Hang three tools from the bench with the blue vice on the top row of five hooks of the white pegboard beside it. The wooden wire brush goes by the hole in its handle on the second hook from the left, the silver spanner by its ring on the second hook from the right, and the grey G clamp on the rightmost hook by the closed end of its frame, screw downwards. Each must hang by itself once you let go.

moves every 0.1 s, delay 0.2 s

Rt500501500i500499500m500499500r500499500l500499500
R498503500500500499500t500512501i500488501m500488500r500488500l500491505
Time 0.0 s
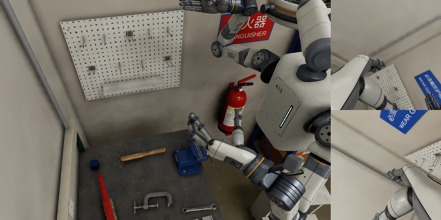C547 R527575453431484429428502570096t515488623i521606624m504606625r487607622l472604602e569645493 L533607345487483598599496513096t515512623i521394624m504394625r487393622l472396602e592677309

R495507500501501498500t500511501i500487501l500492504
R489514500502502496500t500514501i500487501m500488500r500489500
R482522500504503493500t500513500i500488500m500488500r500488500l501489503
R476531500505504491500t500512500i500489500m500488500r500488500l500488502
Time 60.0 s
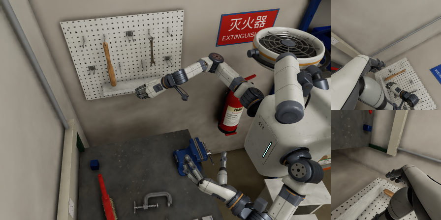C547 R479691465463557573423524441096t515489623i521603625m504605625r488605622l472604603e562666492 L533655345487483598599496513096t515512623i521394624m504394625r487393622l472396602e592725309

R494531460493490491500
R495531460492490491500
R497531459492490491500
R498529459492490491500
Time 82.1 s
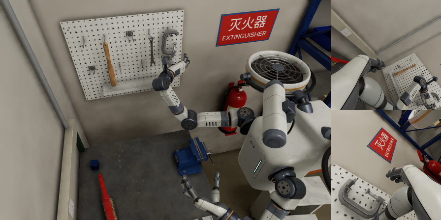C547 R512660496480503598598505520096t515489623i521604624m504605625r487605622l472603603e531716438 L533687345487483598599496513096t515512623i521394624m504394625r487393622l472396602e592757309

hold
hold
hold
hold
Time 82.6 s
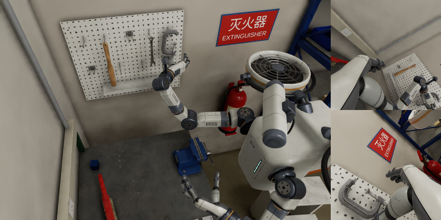C547 R512660496480503598598505520096t515489623i521604624m504605625r487605622l472603603e531716438 L533687345487483598599496513096t515512623i521394624m504394625r487393622l472396602e592757309

done
